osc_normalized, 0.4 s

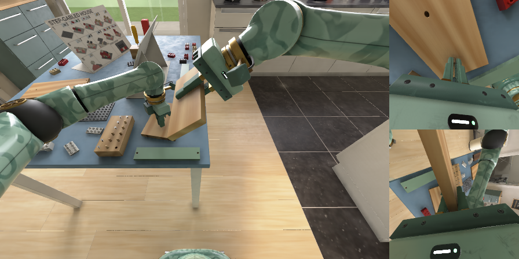R 468 24 268, 0 77 -64, 1 64 77, 15. L 597 138 38, -2 3 -100, -79 -61 -1, 6. Base. Head 0 50. Camera 188 0 483, 64 0 -77, 0 -100 0

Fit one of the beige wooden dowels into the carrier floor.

[0.000, 0.000, 0.000, 0.000, 0.000, 0.000, 1.00, 0.000, 0.000, 0.016, 0.000, 0.000, 0.000, 1.00, 0.000, 0.000, 0.000, 0.000, 0.000]
